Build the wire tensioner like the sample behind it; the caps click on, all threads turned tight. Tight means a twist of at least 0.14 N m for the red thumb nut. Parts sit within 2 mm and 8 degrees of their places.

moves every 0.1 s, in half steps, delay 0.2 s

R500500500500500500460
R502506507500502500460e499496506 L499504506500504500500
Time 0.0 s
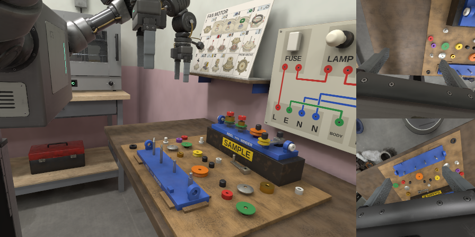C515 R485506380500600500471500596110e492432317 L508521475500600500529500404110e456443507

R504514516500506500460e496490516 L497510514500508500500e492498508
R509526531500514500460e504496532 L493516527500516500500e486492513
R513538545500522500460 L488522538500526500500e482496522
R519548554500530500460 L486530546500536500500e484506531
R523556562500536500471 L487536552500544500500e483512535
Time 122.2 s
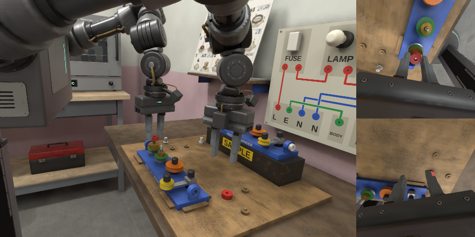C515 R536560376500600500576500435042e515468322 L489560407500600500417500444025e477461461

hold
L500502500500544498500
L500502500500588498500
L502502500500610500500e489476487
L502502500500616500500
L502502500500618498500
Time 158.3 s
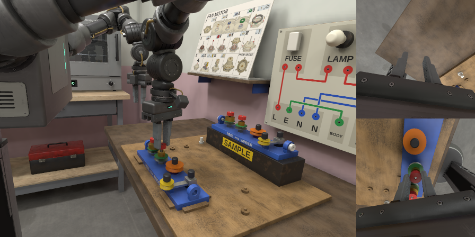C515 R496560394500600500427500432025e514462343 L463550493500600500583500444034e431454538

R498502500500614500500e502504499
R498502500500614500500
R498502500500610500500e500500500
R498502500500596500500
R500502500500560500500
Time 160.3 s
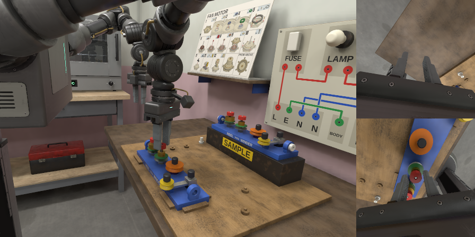C515 R496561394500600500460500408033e514462343 L463550493500600500583500444034e431454538

R500500498502390500500
R500500500502390500500
R498500500500390500500e497492503
R500498500500388498500
R500498500500390498500
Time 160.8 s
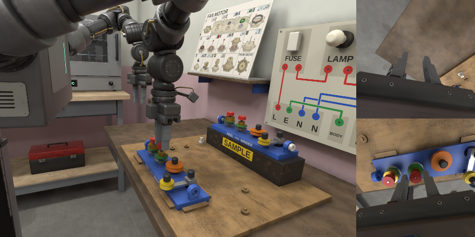C515 R496561394499600500558500419033e514462343 L463550493500600500583500444034e431454538

R500500500500390500500e500496502
R500502500500388500500
R500500498500388500500
R498500500500390500500e498494501
R500500500500392500500
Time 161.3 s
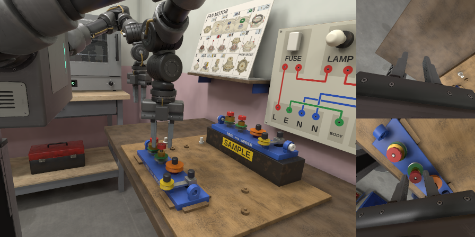C515 R496561394500600500599500510033e513460344 L463550493500600500583500444034e431454538

R500500500500390500500
R500498500500390500500e498494501
R500500500500388500500
R500500500500390500500
R500500500500394500500e498496501
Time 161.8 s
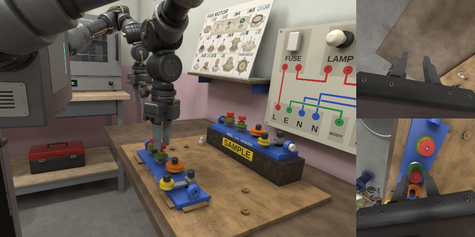C515 R496561394500600500543500590033e513459345 L463550493500600500583500444034e431454538

R500500500500412500467
R500500500500486500500
R498500500500564500500
R500500500500606500500e500500500
R500500500500618502500
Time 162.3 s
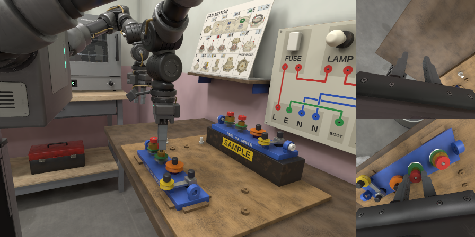C515 R496561394500600500483500599025e513459345 L463550493500600500583500444034e431454538

R500500500500620500500
R500500500500620500500e502502500
R500500500500618500500
R500500500500618500500
R500500500500620500500e500504498
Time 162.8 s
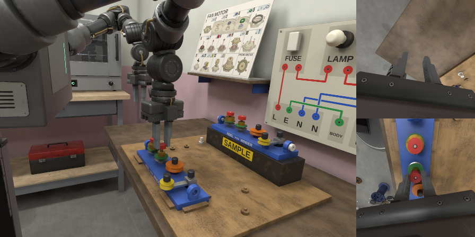C515 R496561394500600500584500554025e513460344 L463550493500600500583500444034e431454538

R500500500500620500500
R500500500500618500500
R500500500500618500500e500500500
R500500500500620500500
R500500500500620500500
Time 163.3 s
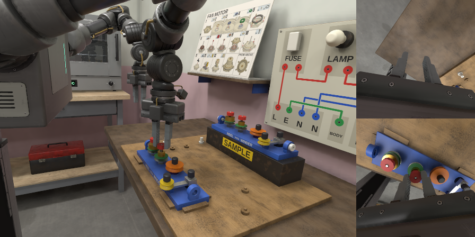C515 R496561394500600500591500458025e514461344 L463550493500600500583500444034e431454538

R500500500500618500500
R500500500500620500500e500500500
R500500500500620500500
R500500500500618500500
R500500500500618500500
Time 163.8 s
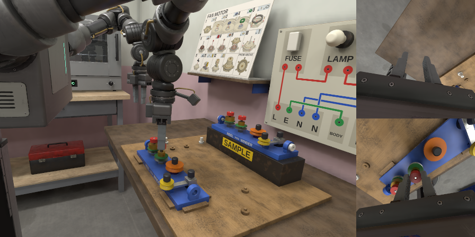C515 R496561394500600500491500400025e514462344 L463550493500600500583500444034e431454538

R500500500500620500500e500498500
R500500500500620500500
R500500500500618500500
R500500500500620500500
R500500500500618500500e500500500
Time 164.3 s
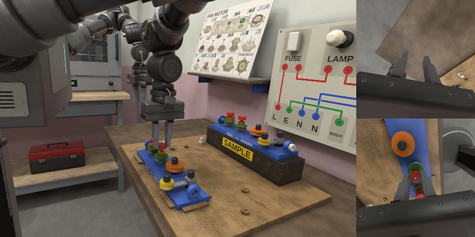C515 R496561394500600500406500465025e514463343 L463550493500600500583500444034e431454538

R500500500500614500500
R500500500500604500500
R500500500500564500500
R500500500500522500500
hold
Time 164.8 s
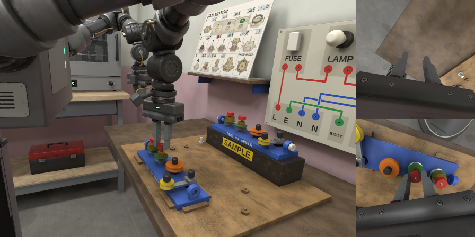C515 R496561394500600500420500560025e515464343 L463550493500600500583500444034e431454538

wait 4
R500500498
hold
hold
R500500498500454500510e498494501
R500500498500408500508
R500500498500388500500
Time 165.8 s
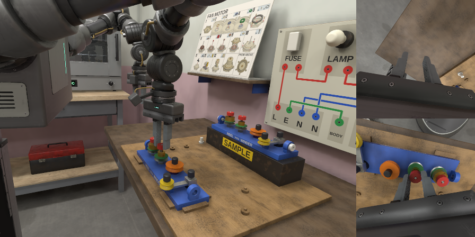C515 R496561394500600500420500560025e515464343 L463550493500600500583500444034e431454538

R500500500500384500500e500496500
R500500500500382500500
R498500501500382500500e500496502
R498500501500382500500
R500500500500382500500e498494501
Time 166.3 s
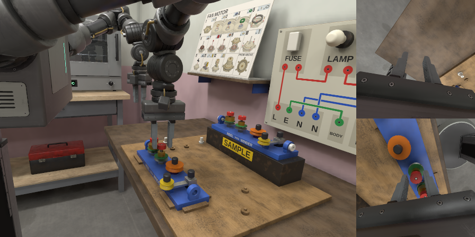C515 R496561394500600500409500460033e515463343 L463550493500600500583500444034e431454538

R500500498500382500500
R500500498500382500500
R500500500500380500500e500496502
R500500500500380500500
R500500500502382500500e496490501
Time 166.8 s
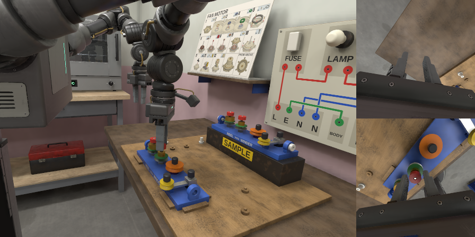C515 R496561394500600500496500400033e514463343 L463550493500600500583500444034e431454538

R500500500502382500500
R500498500500382500500
R500500500500380500500
R500500500500382500500e500496502
R500500500500382500500
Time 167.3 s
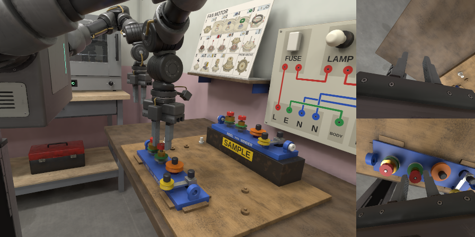C515 R496561394500600500588500452033e514461344 L463550493500600500583500444034e431454538

R500500500500380500500
R500500500500380500500e498494501
R500500498500380500500
R498498500502382500500
R498498500502382500500e498494500
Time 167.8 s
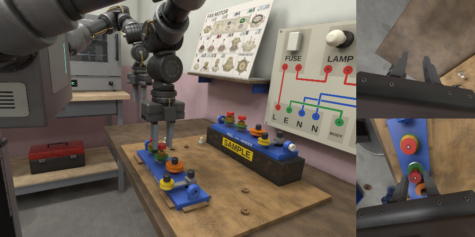C515 R496561394500600499581500558033e513460345 L463550493500600500583500444034e431454538

R500500500500384500500
R502500500500386500500
R500500500500404500467e498496501
R500500500500482500500
R500500500500564500500
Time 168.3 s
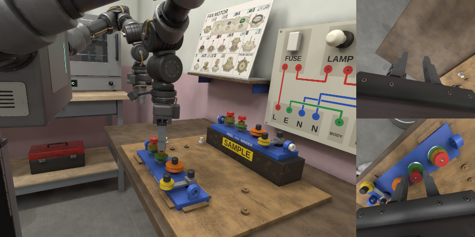C515 R496561394500600500487500599033e513459344 L463550493500600500583500444034e432454538

R500500498500606500500
R500500498500616500500e500502500
R500500498498618500500
R500500498498618500500
R500500498500620500500e500502500
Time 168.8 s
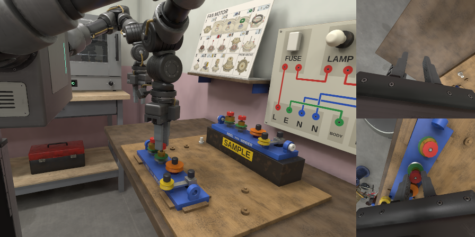C515 R496561394500600500552500585025e513460344 L463550493500600500583500444034e431454538

R500500500500620500500
R500500500500620502500
R500500500500618500500e503504497
R500500500500618500500
R500500500500618500500e501500496
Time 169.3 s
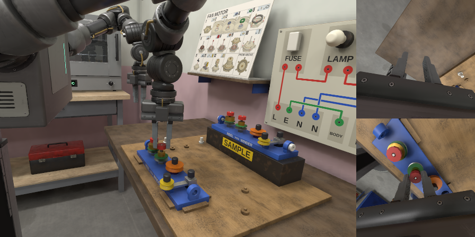C515 R496561394500600500599500490025e514461344 L463550493500600500583500444034e431454538

R500500500500620500500
R500500498500620500500
R500500498500620500500e501502496
R500500498500618500500
R500500498500618500500
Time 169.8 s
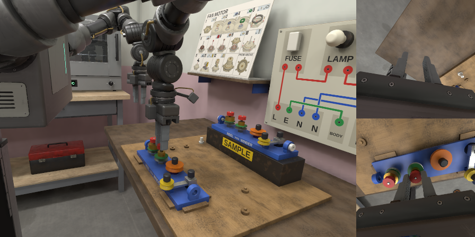C515 R496561394500600500535500406025e514462344 L463550493500600500583500444034e431454538

R500500498500620500500e500500500
R500500498500620500500
R500500498500618500500
R500500498500618500500e500500498
R500500498500620500500
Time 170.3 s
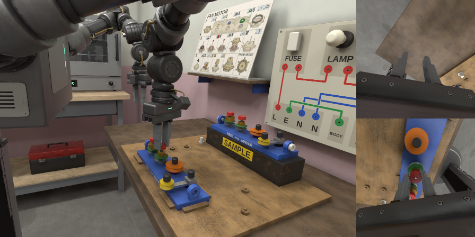C515 R496561394500600500439500421025e514463343 L463550493500600500583500444034e431454538

R500500498500618500500
R500500498500616500500
R500500498500616500500e500500502
R500500498500604500500
R500500498500564500500
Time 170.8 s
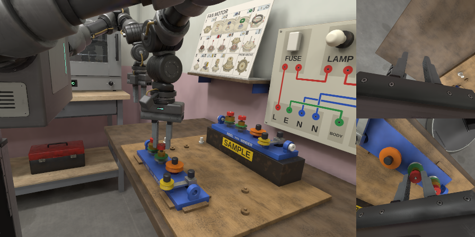C515 R496561394500600500402500519025e515464343 L463550493500600500583500444034e431454538

hold
hold
hold
R500500498500454500510
R500500498500408500508
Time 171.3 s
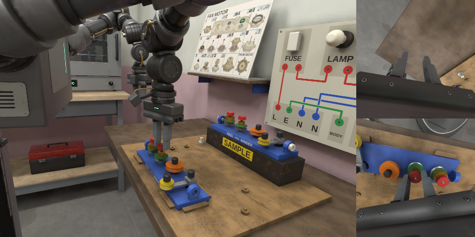C515 R496561394500600500423500564025e515464343 L463550493500600500583500444034e431454538

R500500498500388500500e498494501
R500500500500382500500
R500500502500380500500
R498500501500382500500e497494505
R498500500500382500500
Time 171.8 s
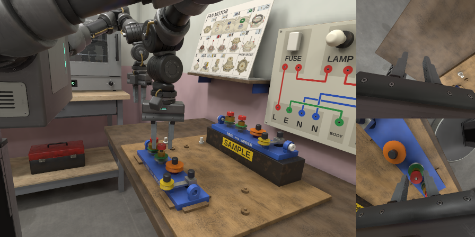C515 R496561394500600500402500481033e515464343 L463550493500600500583500444034e431454538

R500500498500382500500
R500500498500380500500
R500500500500382500500e497492503
R498500500500380500500
R500498500500380500500
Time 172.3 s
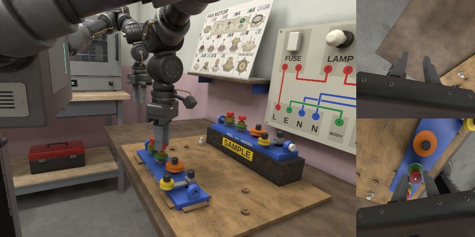C515 R496562394499600500473500404033e515463343 L463550493500600500583500444034e431454538

R500498500502382500500e498494501
R500500500502382500500
R500500500500380498500
R500500500500380500500
R500500500500382500500e498494501
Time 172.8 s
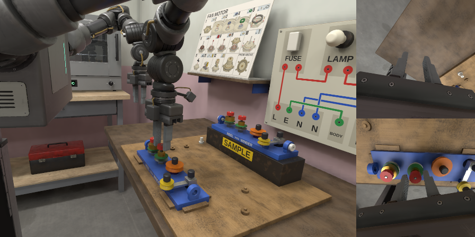C515 R496561394499600500567500426033e514461344 L463550493500600500583500444034e431454538

R500500500500382500500
R500500498500380500500
R500500500500382500500e498494501
R500500500500382500500
R498500500500380500500
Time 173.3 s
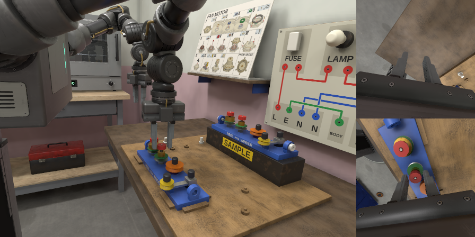C515 R496562394500600499592500539033e514461344 L463550493500600500583500444034e431454538

R498500500500380500500e500496500
R500500500500382500500
R502500500500386500500e498492501
R500500500500406500467
R500498500500480500500
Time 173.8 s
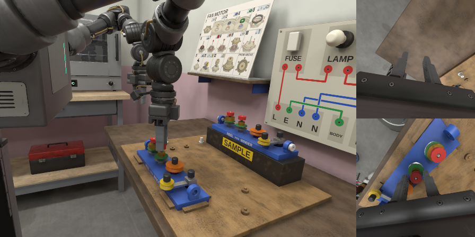C515 R496562394501600500506500600033e513460345 L463550493500600500583500444034e431454538

R500498500500562500500
R500500498500606500500e500502498
R500500498500618500500
R500500498500620500500
R500500498500620500500e502504499
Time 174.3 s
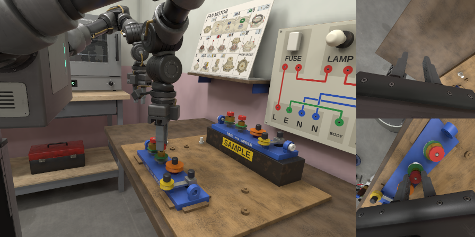C515 R496562394500600500521500598025e513460345 L463550493500600500583500444034e431454538

R500500498500620500500
R500500498500618502500e500500498
R500500498500618502500
R500500498500618500500
R500500498500620500500
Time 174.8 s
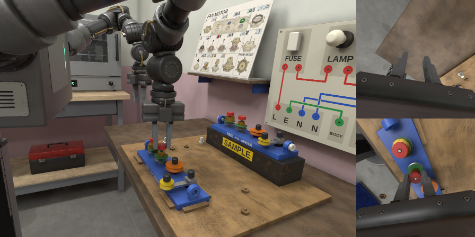C515 R496562394500600500599500513025e514461344 L463550493500600500583500444034e431454538

R500500498500620502500e500502498
R500500498500620502500
R500500498500618500500
R500500498500618500500e501502496
R500500498500618500500
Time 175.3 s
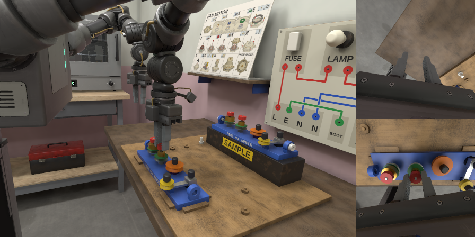C515 R496562394500600500563500423025e514462344 L463550493500600500583500444034e431454538

R500500498500618500500
R500500498500620500500e501502496
R500500498500620500500
R500500498500618500500
R500500498500618500500e500500500
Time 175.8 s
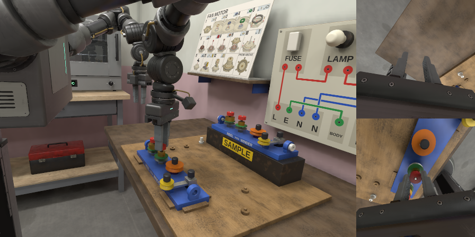C515 R496562394499600500449500414025e514463343 L463550493500600500583500444034e431454538

R500500498500618500500
R500500498498618500500
R500500498498620500500
R500500498500614500500e500502500
R500500498500602500500
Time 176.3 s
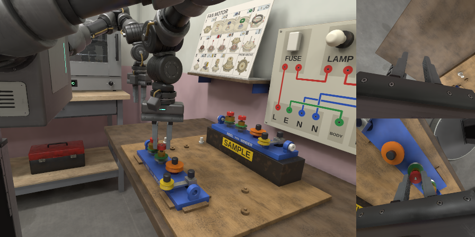C515 R496562394500600500400500509025e515464343 L463550493500600500583500444034e432454538

R500500498500562500500
R500500498500524500500
hold
hold
R500500498500454500510
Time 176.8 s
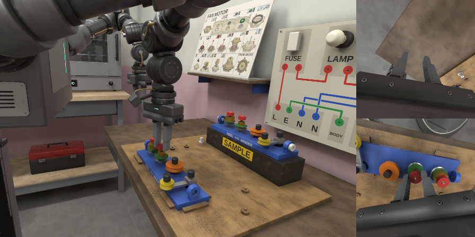C515 R496562394500600500423500564025e515465343 L463550493500600500583500444034e431454538

R500500498500408500508e495490503
R500500498500388500500
R500500500500382500500
R500500500500382500500
R500500500500382500500e500496502
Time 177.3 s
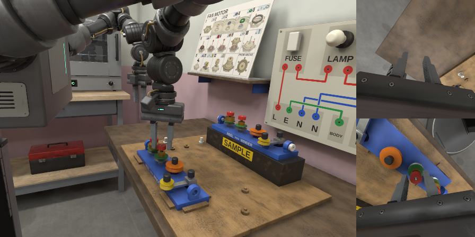C515 R496562394500600500400500505033e515464343 L463550493500600500583500444034e431454538

R500500500500384500500
R498500500500384498500
R498500500500382500500e497494503
R500500500500382500500
R500500500500382500500
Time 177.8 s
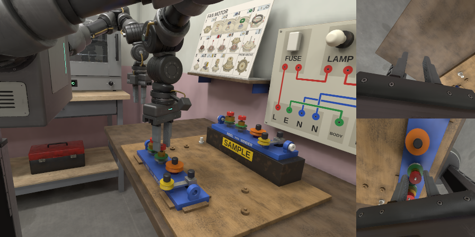C515 R496562394500600500451500413033e515464343 L463550493500600500583500444034e431454538

R500498500500384500500e497492503
R500498500500384500500
R500500500502382500500
R500500500502382500500e498496501
R500500500500384500500
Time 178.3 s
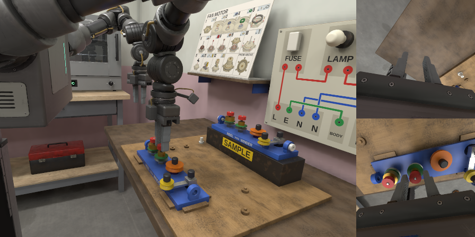C515 R496562394500600500556500417033e514462344 L463550493500600500583500444034e431454538

R500500500500384500500
R500500500500382500500
R500500498500382500500e498492501
R500500498500382500500
R498498500500382500500
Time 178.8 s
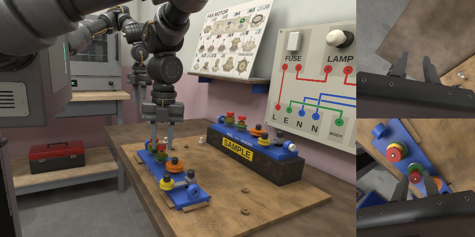C515 R496562394500600499599500512033e514461344 L463550493500600500583500444034e431454538

R498500501500382500500e497492503
R500500502502382500500
R500500500500382500500
R500500498500388500500
R500500498500406500467e498494501
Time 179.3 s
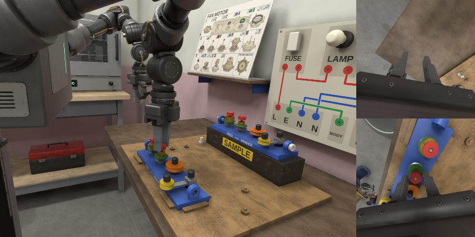C515 R496562394500600500534500594033e513460345 L463550493500600500583500444034e431454538

R500500500500482500500
R500500502500560500500
R500500502500602500500
R500500498500614500500e500502498
R500500498500614500500
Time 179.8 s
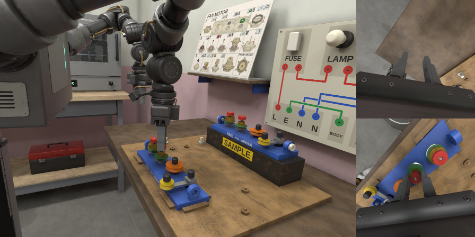C515 R496562394500600500516500599025e513460345 L463550493500600500583500444034e431454538

R500500498500616500500
R500500498500616500500e503504497
R500500498500616500500
R500500498500616500500e500500500
R500500498500616500500
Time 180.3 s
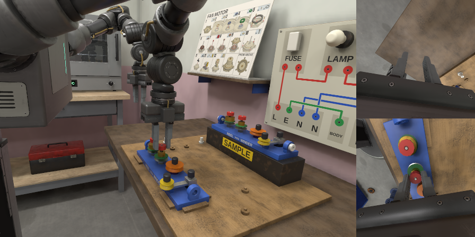C515 R496562394500600500594500533025e514461344 L463550493500600500583500444034e431454538

R500500498500616500500
R500500498500616502500
R500500498500610502500e500500498
R500500498500602500500
R500500498500580500500
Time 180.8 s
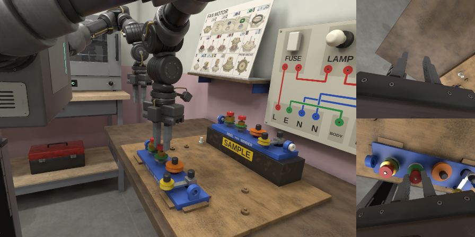C515 R496562394500600500580500440025e514462344 L463550493500600500583500444034e431454538

R500500498500558500500
R500500498500548500500
R500500498500544500500
R500500498500544500500
R500500498500544500500e498496501
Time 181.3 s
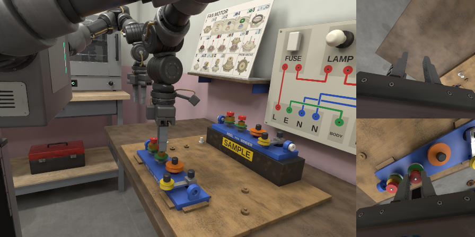C515 R496562394500600500518500402025e514463344 L463550493500600500583500444034e432454538

R500500498500544500500
R500500498500544500500
R500500498500546500500
R500500498500544500500
R500500498500544500500
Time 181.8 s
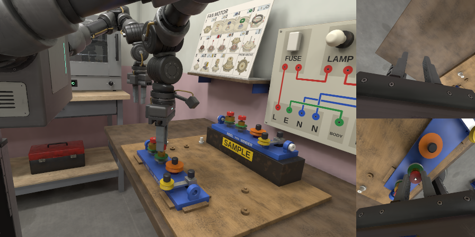C515 R496562394500600500481500402025e514463343 L463550493500600500583500444034e431454538

R500500498500544500500
R500500500500490500500
hold
hold
hold
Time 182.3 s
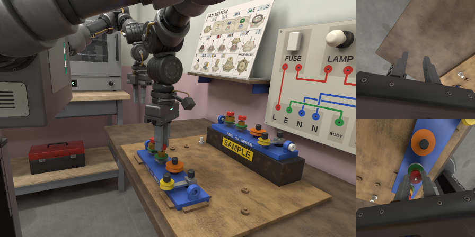C515 R496562394500600500456500410025e515464343 L463550493500600500583500444034e431454538

hold
R500500500500498500510
R500500500500498500509
hold
hold
R500496500
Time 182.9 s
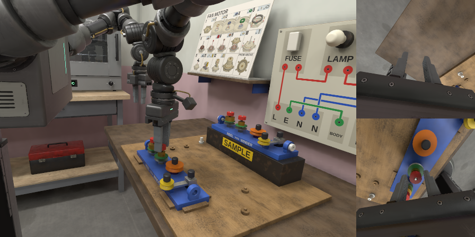C515 R496562394500600501461500408034e515464343 L463550493500600500583500444034e431454538

R500482500
R500468502501502502500
R499460518504502507500
R502460542511504515495
R506476564514506524500e503508497
